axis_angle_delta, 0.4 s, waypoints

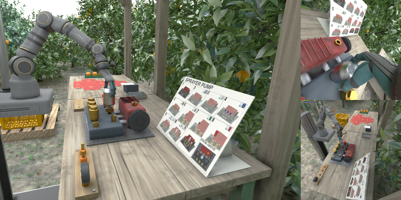R 465 -201 175, -3 11 -99, 27 -96 -12, 67, tips 13 0 104, 20 78 105, 5 79 106. Base. Camera 310 -1189 412, 35 90 -27, 94 -35 3

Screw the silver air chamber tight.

position: 0.1 0.1 0.0; rotation: -0.01 -0.01 1.00 54.9; gripper: 6.6; thumb: 0.0 0.0 0.0; index: 0.0 0.0 0.0; middle: 0.0 0.0 0.0
base: 0.0 0.0 0.0
